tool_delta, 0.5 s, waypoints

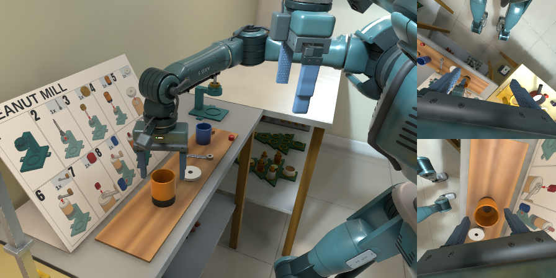R -82 434 564, 1 100 0, -100 1 0, 76. L 141 182 467, 0 100 0, 1 0 -100, 110. Base. Camera 523, 3 52 86, 100 -5 0

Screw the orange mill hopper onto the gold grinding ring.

R500501535500500500500 L500500500 B500500500
